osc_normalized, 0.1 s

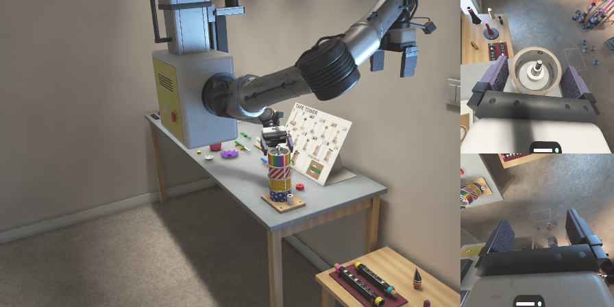R 387 -473 608, 0 0 -100, 0 -100 0, 94. L 342 44 225, -26 -85 -45, -96 29 0, 94. Base. Camera -429 -1286 834, 36 85 -37, 91 -41 -7

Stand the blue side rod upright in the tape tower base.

[0.000, 0.000, 0.000, 0.000, 0.000, 0.000, -1.00, 0.038, 0.116, 0.053, 0.038, -0.013, 0.008, -0.15, 0.000, 0.000, 0.000]
